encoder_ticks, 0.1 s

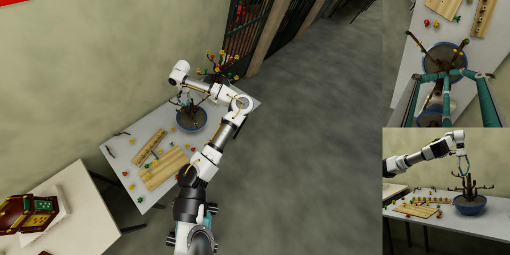R joints 62 130 -58 105 106 -94 26, 138 -743 295, -7 -5 -100, 70 -71 -1, 5, tips 0 -4 200, 14 8 199, -5 4 200. Torso joints 323. Base. Head -83 58. Camera 29 -81 1054, 6 -52 -85, -99 -12 0
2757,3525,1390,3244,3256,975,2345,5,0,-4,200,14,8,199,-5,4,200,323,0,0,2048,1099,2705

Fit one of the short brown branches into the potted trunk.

2762,3525,1366,3253,3248,996,2347,0,0,2,198,10,5,198,-1,0,197,323,0,0,2048,1100,2705
